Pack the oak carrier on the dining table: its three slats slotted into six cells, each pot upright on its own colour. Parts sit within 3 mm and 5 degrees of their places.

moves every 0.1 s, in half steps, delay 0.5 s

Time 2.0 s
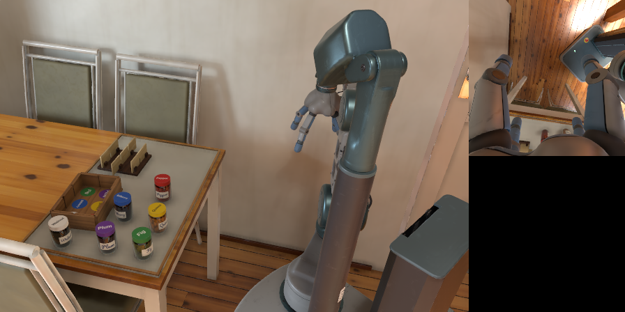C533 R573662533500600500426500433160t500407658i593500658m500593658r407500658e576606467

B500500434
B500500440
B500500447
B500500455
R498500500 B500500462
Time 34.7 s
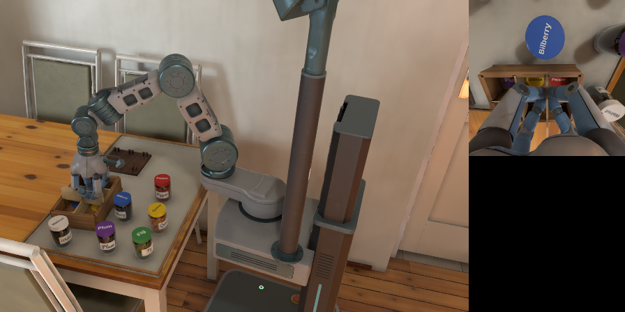C533 R396712517494600501421496439004t500489656i512500656m500512656r489500657e463613525

hold
hold
Rt500512494i481500488m500481488r520500487
Rt500501500i499500500m500501500r500500499
R500502500t500498500i502500500m500502500r498500500
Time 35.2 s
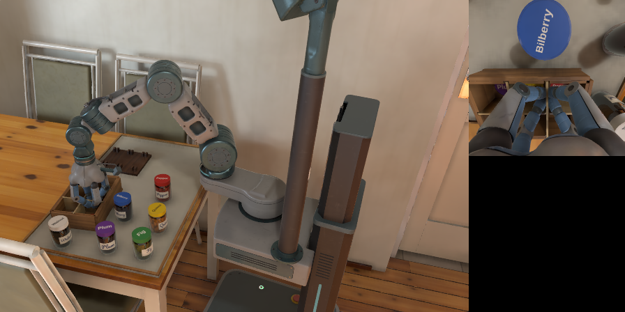C533 R395720517499600500421500439004t500489656i512500656m500512656r489500657e457617524

Rt500496500i504500500m500504500r496500500
Rt500493500i507500500m500506500r492500500
Rt500492500i508500500m500507500r491500500
Rt500494501i505500501m500508501
Rm500508502r496500501
R500492500t500497501i503500501m500508502r496500501
R500474500t500499500i499500500m500502501r500500501
R500458500t500500501i500500501m500500501r500500501
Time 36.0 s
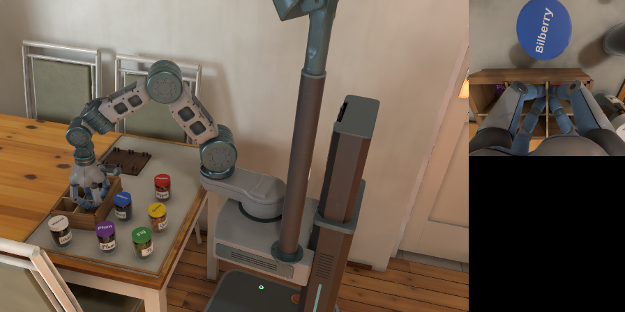C533 R395720517499600500421500439014t500484657i517500657m500517656r484500657e456617524

R500452500m500498500
R500464500i501500500
R500484500m500499500
hold
R500500500t500500499
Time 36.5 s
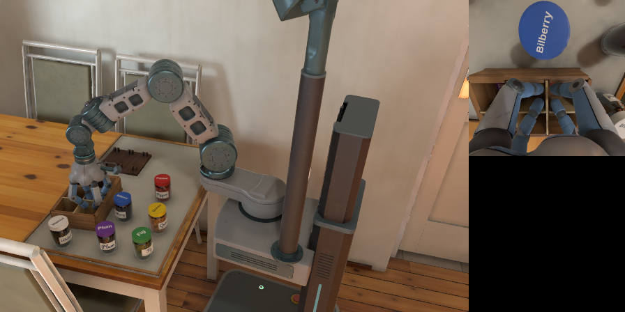C533 R395718517499600500421499439026t500478657i521500657m500524657r478500657e458616524

hold
R503494500t500489499i511500500m500511500r489500499
R510482498t500477500i523500500m500523500r477500499
R525474497t500478500i522500500m500522500r478500500
R547472495r485500500
